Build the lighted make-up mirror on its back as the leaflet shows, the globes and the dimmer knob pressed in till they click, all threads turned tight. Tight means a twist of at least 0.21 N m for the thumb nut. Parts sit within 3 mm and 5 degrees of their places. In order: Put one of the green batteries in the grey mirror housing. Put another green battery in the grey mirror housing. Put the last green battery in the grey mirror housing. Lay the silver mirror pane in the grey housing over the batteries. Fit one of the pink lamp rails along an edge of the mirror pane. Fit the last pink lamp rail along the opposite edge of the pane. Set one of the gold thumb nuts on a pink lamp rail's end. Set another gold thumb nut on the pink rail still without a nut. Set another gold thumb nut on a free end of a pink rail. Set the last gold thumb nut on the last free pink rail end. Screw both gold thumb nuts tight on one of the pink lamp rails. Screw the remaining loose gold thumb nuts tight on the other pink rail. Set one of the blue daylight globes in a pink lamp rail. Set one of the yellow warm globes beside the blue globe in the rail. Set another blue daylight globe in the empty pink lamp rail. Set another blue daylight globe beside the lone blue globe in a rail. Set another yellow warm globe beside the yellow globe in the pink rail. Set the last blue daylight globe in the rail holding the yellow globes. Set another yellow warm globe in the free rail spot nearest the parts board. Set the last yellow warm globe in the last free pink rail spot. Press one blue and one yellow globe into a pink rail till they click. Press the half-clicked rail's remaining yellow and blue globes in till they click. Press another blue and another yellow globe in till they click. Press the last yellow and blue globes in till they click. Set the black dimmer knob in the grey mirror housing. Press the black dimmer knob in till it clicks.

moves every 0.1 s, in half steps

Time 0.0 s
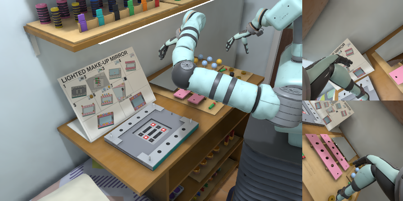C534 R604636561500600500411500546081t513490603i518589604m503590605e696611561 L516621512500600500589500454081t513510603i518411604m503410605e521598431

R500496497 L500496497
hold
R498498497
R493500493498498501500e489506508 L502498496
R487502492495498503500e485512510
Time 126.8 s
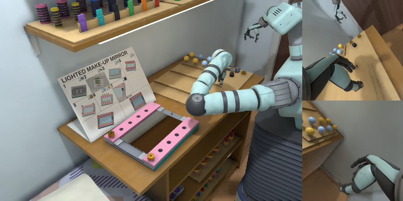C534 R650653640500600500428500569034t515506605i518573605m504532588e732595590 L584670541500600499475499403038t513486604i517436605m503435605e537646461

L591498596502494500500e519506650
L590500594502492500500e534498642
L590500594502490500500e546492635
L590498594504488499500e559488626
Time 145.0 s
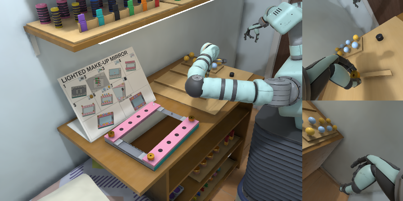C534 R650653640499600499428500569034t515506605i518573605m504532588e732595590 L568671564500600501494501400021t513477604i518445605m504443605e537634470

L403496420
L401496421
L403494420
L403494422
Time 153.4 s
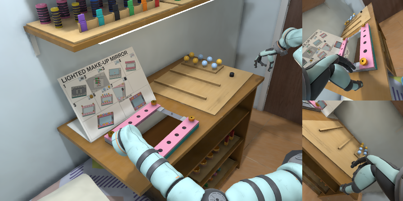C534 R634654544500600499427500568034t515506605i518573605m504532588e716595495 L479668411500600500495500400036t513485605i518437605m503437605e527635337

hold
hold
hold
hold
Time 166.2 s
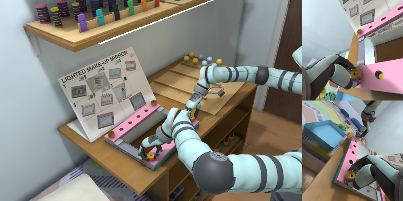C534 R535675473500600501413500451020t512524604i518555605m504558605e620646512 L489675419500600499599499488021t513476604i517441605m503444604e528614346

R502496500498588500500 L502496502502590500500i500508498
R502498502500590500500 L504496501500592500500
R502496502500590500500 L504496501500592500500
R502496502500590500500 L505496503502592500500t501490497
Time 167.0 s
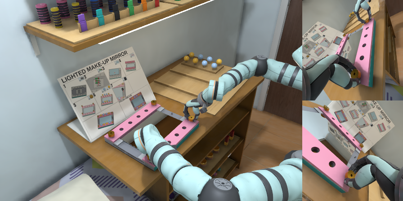C534 R534675473500600500435500576020t513524604i519556605m503557605e611629503 L488675419500600500505500400020t512476604i518442605m503444605e529622335

R505496503500588500500 L507494505500592500500
R505496503502590500500 L507494505500592500500
R505496503502588500500 L509494504500590500500e469552583
R505496503500558502500 L509494502500562500500e481546562
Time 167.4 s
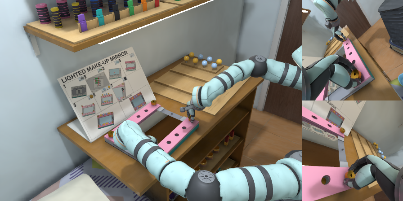C534 R534675474501600500489500599020t514523604i519555605m503557605e602621486 L488675419500600501447501415021t512477604i518443605m503445605e524630348

R507496503500522502500 Li499508498
hold
R506496501
Rt501514496i499493498m500495498 Lt502486496i499507498m500502499
R506496501498496500500t500506499i499497500m500498500 L508496500498498500500t501494499i500503500m500501500
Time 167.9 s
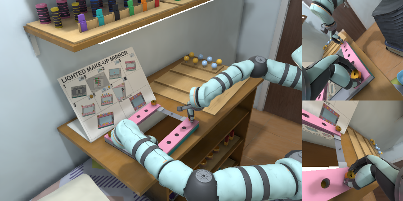C534 R534675474500600501499499600020t514523604i518555605m503556605e601620484 L488675419500600501439501421021t512478604i518443605m503445604e523632350

R506496501498490500500t500499500i500501500m500501500 L508496500498492500500t500501500i501500500m500499500
R506498501498462500500i500501500 L506496501498462500500i500499500e504510474
R506498499500428500500t499498500i500502500m500502500 L506496501498428500500t501501500i500498500m500498500
R505498497500408500500t499498500i500502500m500503500 L506496499498408500500t501501500i500497500m500497500
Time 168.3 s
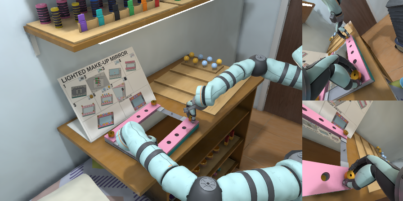C534 R534675474500600501470499595025t515520605i518558605m503557605e605623492 L489675420500600500465500406025t511481605i518443605m503444605e525632343

R504496499498400500500t499497500i500503500m500504500 L504496499498400500500t501502500i500496500m500496500
R504496499498400500500 L502498500500398500500i500499500
R504498499498400500500 L502496500500398502500t500502500m500498500
R504498499498398500500 L504496499500398502500t500501500i500499500m500498500
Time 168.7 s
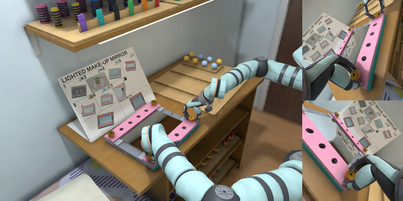C534 R535675474501600500413501549031t514518605i518561605m503561605e615634507 L489675419500600499541499409029t512482605i518440605m503441605e530625332

R504496499498398502500 L504496499500398500500
R502494502498398502500 L502496500500398500500
R502496502498398502500 L500496500500396502500
R502496502498400502500 L500496500500396502500e477490569
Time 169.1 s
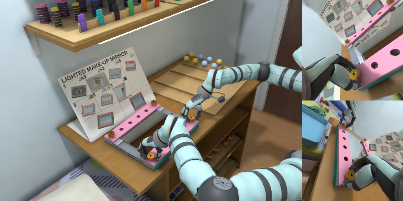C534 R535675473501600501404501473031t514517605i518561605m503561605e622643513 L489675419501600500593499464031t512483605i518439605m503439605e528623337

R502496502498400500500t499500500 L502494500498396502500
R504496501498400500500i499501500 L502494502498396500500
R504496501498400500500 L502496502498398500500m500499501e488472601
R504496499498412502500 L504496499496412501500
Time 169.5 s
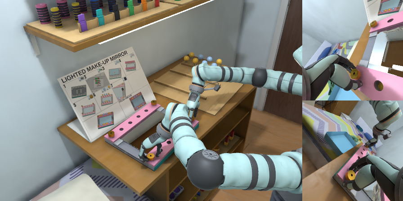C534 R535675474501600500441500419031t513517605i518561605m503561605e615646506 L489675419501600501595499532031t512483605i518439605m503439605e525618355

R504496499500430502500 L504492499496428501500
R504494499502438502500 L506496501498436498500e512458579
R506496499502454500500 L504496499500452500500e523444575
R506496499500480500500 L502490500500478502500
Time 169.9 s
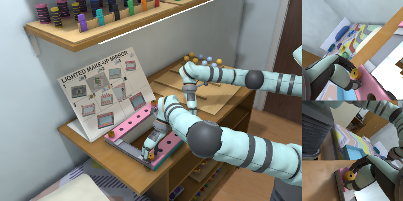C534 R535675474500600499492499400032t513517605i518562605m503561605e605642494 L489676419501600500565499576032t512483605i518439605m503438606e528608370

R504498501500496500500
hold
hold
hold
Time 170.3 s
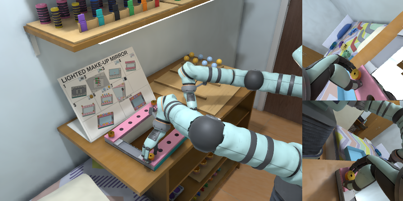C534 R535675474500600499497499400032t513517605i517562605m503561605e605642493 L489675419500600500560500580032t512483605i518439605m503438606e529607371

Rt500504500i500498500m500497500 Lt501497500i500502500m500503500
R506498499t500506500i500496500m500495500 Lt501494500i500504500m500506500
Ri500496500
Ri500496500m500497500 Lt500496500i500502500
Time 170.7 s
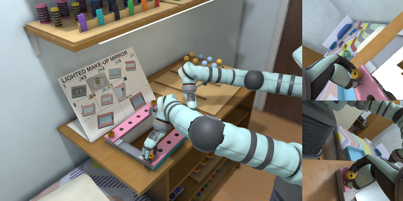C534 R535675474500600499496499400024t513521605i517558605m503558605e605642494 L489675419500600500561500580024t513478605i518441605m503443606e529607371

Rt500505498m500499499 Lt500497499m500500499
Rt501512497i500495499m500497499 Lt500493498i500505499m500501499
Rt501516495i500492498m500495498 Lt501488496i499508498m500503498
Li499509498
R504496499500506500500t500511498i500495499 L502496500500506500500t502487497i499510498m500505499
R503496497500538500500t500510498 L502496500500538500500
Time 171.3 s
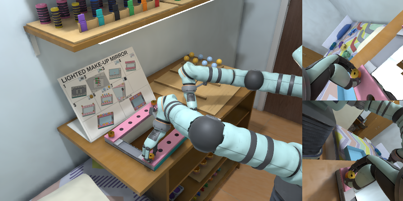C534 R535675474500600499494499400021t513523604i518556605m503558605e605642494 L489675419500600500562500578021t512476604i517441605m503444604e528607371

R502496498502572500500 L502496500500572500500
R502496498500586500500t501511497 L502496500500586500500t501489497i500509498m501502499
R500496498498588502500t501513496i499494498 L502496500500590500500t501488496i500511497m501503499
R500496498498588502500t501514496i499493498m501495499 L500496500500590500500t501492498i500508498m501502499
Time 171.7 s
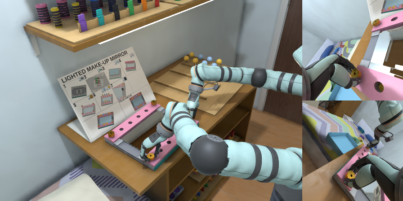C534 R535675474500600501438501421021t513523605i518556605m503557605e617646508 L489675419500600499596500528020t513476604i517441605m503444605e527611354

R502496498498588500500t501516496 L500496502502590500500
R500496500498588500500t501516495i499492498 L502496502502590500500
R500498500500590500500 L502496502500592500500
R500496500500590500500t501515495i499494498 L503498503500592500500m500503499e514508460
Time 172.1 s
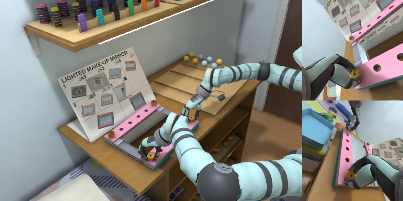C534 R534675473500600500402500478021t513523604i518555605m504557605e622640513 L489675419500600499592500460021t512476604i517442605m503444605e529616338

R500496500500590500500t501513496i500495498 L505498503502590500500t502490497i500508498
R500498502500590500500t501512497m500496499 L505496503502590500500
R500496502500588500500t502513496m500495498 L505496503500590500500t503488497i500509498
R500496502500590500500t503516495i499493498 L505496503500590500500t503487496i500510497m500504498
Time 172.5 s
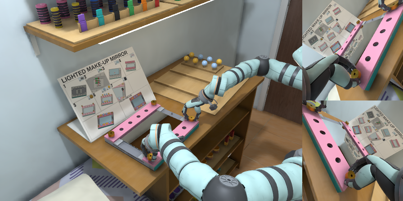C534 R534675473500600500411500545021t512523604i518555604m503557605e616632508 L489675419500600499545500411021t512476604i518442605m503444605e531618333

R500496502500590500500 L505496503500592498500t503486496
R503496503502590500500 L505496503502592498500
R503496503502590500500 L507496505502592500500t503486496
R503496503502590498500 L507496505500592500500
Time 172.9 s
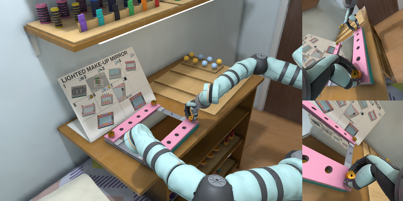C534 R534676474499600500459500591021t513523604i518555604m503556605e606623494 L488675419500600500478500403020t512476604i518442605m503445604e527625340

R503496503502584498500 L507494505500586500500e474544578
R504494501502552500500 L509496502500554500500
R504494501 L509496502
R504496501500502500500
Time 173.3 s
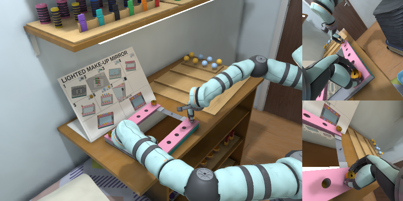C534 R533675474500600501498499600021t513523604i518555604m503557605e601619483 L488675419500600501441501419020t512477604i518443605m503446604e524630350

hold
Rt501512497i500494499m501496499 Lt502488497i499507499m501501500
R504496501500496500500t500504499i500498499m500499499 L508496500498498500500t501496499i500502500m500501500e497512507
R504496501500486500500t500499500i500501500m500501500 L508496500498488500500t500501500i500499500m500499500e499516496
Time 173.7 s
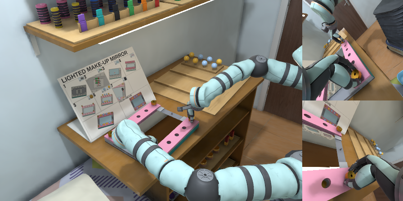C534 R533675474500600501496499600022t513522604i518556605m503557605e601619483 L488675419499600501442500418022t512478604i518443605m503445604e524631349

R506496501498456498500t500499500m500501500 L508498500498456498500t500501500i500499500m500499500e507506468
R506496499498424498500t500499500i500502500m500502500 L506496501498422498500t501501500i500498500m500498500
R506496499500408500500t500498500i500503500m500503500 L506496501500406500500t501501500i500497500m500497500
R506496499500402500500t500497500i500503500 L506496499500400502500t501502500m500497500
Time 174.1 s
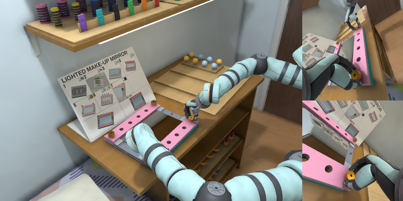C534 R534675473500600500442500581027t513520604i518559605m503560605e607624496 L489675419500600499498499400027t512481605i518440605m503443604e527629338

R504498499498400500500 L504498499500398500500i500499500
R504498499498398500500m500501500 L502496500502400500500i500501500
R504498501498398500500m500501500 L502496500500400500500t500502500i500501500m500499500
R504496501498398500500 L504496501500398500500i500499500m500498500
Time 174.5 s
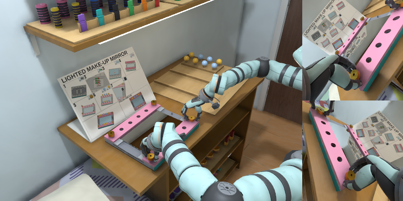C534 R534675473501600500401501517030t513518604i518560605m503561605e618635510 L489675419501600499569499427029t512482604i518440605m503441604e530623332

R504496501500400502500i500501500 L502496502500396502500t500501500i500499500
R502498502498400502500 L500496500500396502500e478490558
R502498502498400500500 L502496500500398502500
R502496502498400500500 L502496500498398500500m500500501
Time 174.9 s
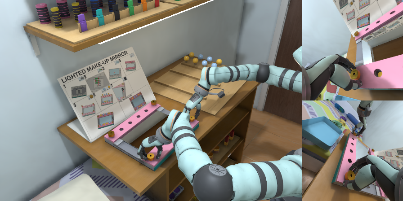C534 R535675474500600500417501444031t513518604i518561605m503561605e621644513 L489675419501600501600499497031t512483604i518439605m503439604e527620342

R502496502500398500500 L502496500498398498500e482480601
R504498501500402500500 L502496500496400501500
R504496499498418502500 L504494499496416501500
R504496499500432502500 L504494501498432500500
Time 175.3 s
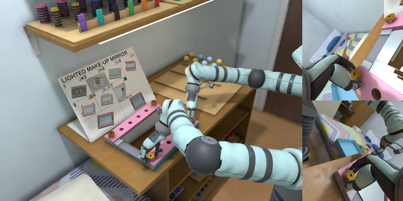C534 R534675474500600499471499404031t513518604i518561605m503561605e611645503 L489676419500600501579499562031t512483604i518439605m503439605e525615360

R506496499502440500500 L506496501498438498500m501499500e511460577
R506496499502458500500 L504496499498456500500i500499500e519454567
R506496499502482502500 L502490500498482502500
hold
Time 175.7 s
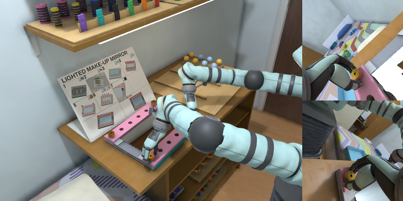C534 R535675474500600500497500400031t513518604i518561605m503561605e604641493 L489675419500600500560500580032t512483604i518438605m504439605e528608371

L502496500500500500500
Ri500501500 Lt500499500
Rt499505500i500497500m500496500 Lt500495500i500504500m500505500
hold
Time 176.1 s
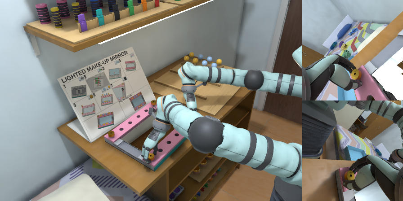C534 R534675474500600500497500400028t513519604i518560605m503560605e604641493 L489675419500600500560500580028t512481604i518440605m504440605e528607371

Rm500496500 Lt500495500i500504500m500505500
Rt500499500i500497500m500497500 Lt501500500i500499500m499500500
Rt501500500i500499501m500500501 Lt501496499i500503500m500501500
Rt501507499i500498500m500499500 Lt501490497i499507498m500502498
Rt501514497i500495499m501497499 Lt501484495i499510497m500505498
Rt501517495i500492497m501495498 Lt501486496
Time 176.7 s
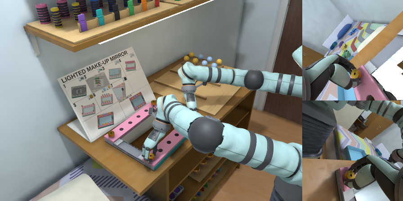C534 R534675474500600500496500400022t513522604i518557605m503557605e604641493 L489675419500600500560500580021t512476604i517442605m503444604e528608371

R504496499500524500500 L502496500500524500500t502486496i500510498m500504499
R506496499500562500500t501516495i499491497m500494498 L502496500500560500500
R506496499500582500500i499491498 L502494500500582500500t502488497i500509498
R506496499498588500500 L502496500500590500500t502486496i500510497
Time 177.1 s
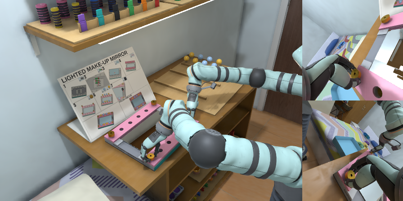C534 R535676474500600501459501409021t512523604i518557604m503557605e613645504 L489675419500600499586500551020t512476604i518442605m503445604e527610361

R504496499498590500500t503516496 L502496500502590500500e502522426
R504496499498590502500 L502496500502590500500
R504496499498588502500 L502496502500590500500t502487497i499509498
R502496500498588500500 L502496502500590500500t502491498i499507499m500502500
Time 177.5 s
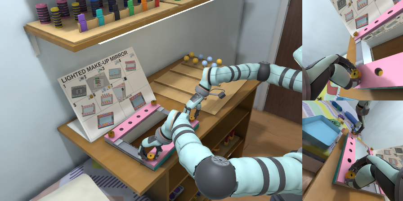C534 R535675474500600500407500463021t512524604i518557605m503557605e622642513 L489675419500600499597500476020t512476604i518442605m503445604e528615343

R502496500500590500500 L502496502502590500500
R502496500500590500500t504514496 L504496501502590500500
R502496502500590500500 L505498503500590500500m501502499
R502496502500590500500t503512496i499492498 L505498503500590500500t502489497i500509498m501503499
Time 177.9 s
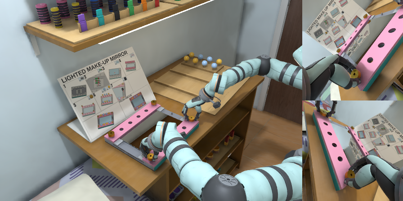C534 R535676473500600499405500531021t513524604i518557605m503557605e620633511 L489675419500600499560499420021t512477604i517442605m503444605e531618333

R502496502502590500500 L504496501500590500500t502487496i500509497
R502496502502590500500 L504496501500590500500t502486496i500510497m500505499
R502496502502590500500t501514496i499490497 L505496503500590500500
R503496503502590500500t501515496 L505496503502590500500e473530551
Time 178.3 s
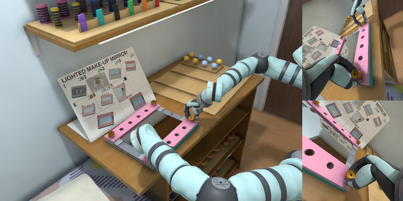C534 R534676474500600499446501584021t514524604i518557605m503556605e610624500 L488675419500600499496499400021t512477604i517442605m503444605e528623336

R503496503502590500500 L507496505502592500500
R503496503502588500500 L507494505500592500500e472546576
R505494503502564500500 L507494503500566500500
R504494501502528502500 L506496501500530500500
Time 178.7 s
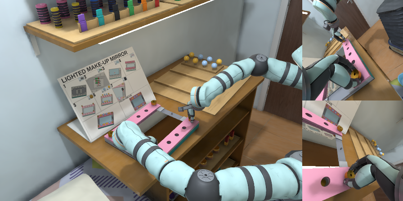C534 R534676474501600500497500600021t514523605i518556605m503555605e602619484 L488675419501600501444501417021t512477604i517443605m503445605e524630348

R504496501500506502500 L508496500498508502500
hold
Rt500516495i500492498m500496499 L506496501i500508498m501503499
R504496501500498500500t500508498i500496499m500498499 L506496501498496500500t501493498i500504499m500501499
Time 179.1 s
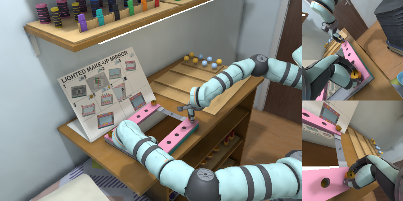C534 R534676474500600500499500600021t514523605i518556605m503555605e601618483 L488675419500600501443501418021t512478604i517443605m503445605e524630349

R504496501500494500500t500499500i499500500m501500500 L506496501498492500500t501500500i500499500m499500500e498514502
R504496501500464500500i500501500m500501500 L506496501498466500500t500501500m500499500e505514476
R504498499500424500500t500499500i500502500m500502500 L506496501498424500500t500501500i500498500m500498500
R506498499498398500500t500498500i500502500m500503500 L504496499498398500500t501501500i500497500m500497500
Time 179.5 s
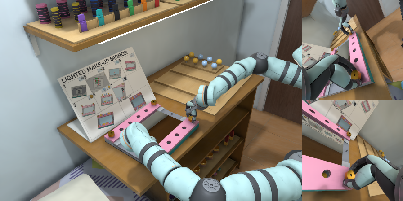C534 R534676474501600500470500595024t514521605i518558605m503557605e605620491 L489675419500600500469500405025t511480604i517442605m503444605e525630342

R506496499498388500500t500497500i500503500m500504500 L504496499500388500500t501502500i500496500m500496500
R504496499498388502500i500503500m500503500 L504496499500388502500
R504496499498392502500 L504496499500392502500t500502500i500499500m500496500
R504496499500394500500i500501500 L504496499502394502500
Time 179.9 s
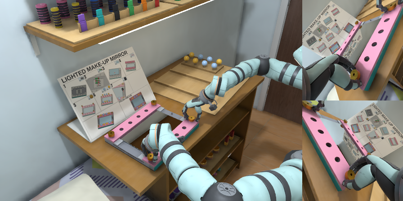C534 R535675473500600500409500541030t514518605i518562605m503561605e617632509 L489676419500600499551499414030t512482604i517438605m503440605e530623332

R504498501500392500500t499499500 L502496502502392502500m501498500
R504498501498390500500i500498500 L502496502500390500500t501501500
R503496503496388501500i500499500 L502496500500386500500e475488571
R502496502498386500500i500499500 L502496500498384502500
